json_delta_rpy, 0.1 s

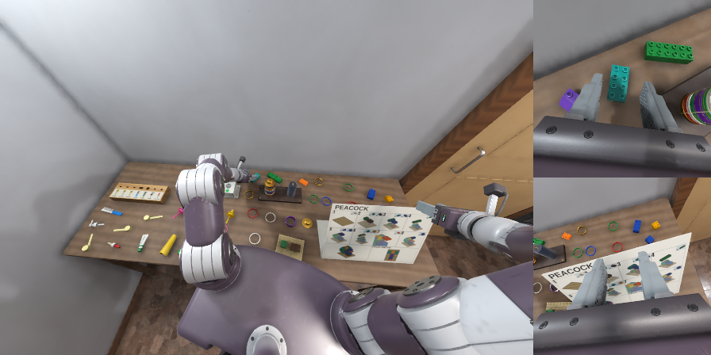R 412 -358 418, 70 12 -70, 18 -98 0, 43. L 580 326 72, 67 -26 -70, -37 -93 -1, 52. Base. Camera 12 25 904, 56 20 -80, 34 -94 0

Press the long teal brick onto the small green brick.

{}
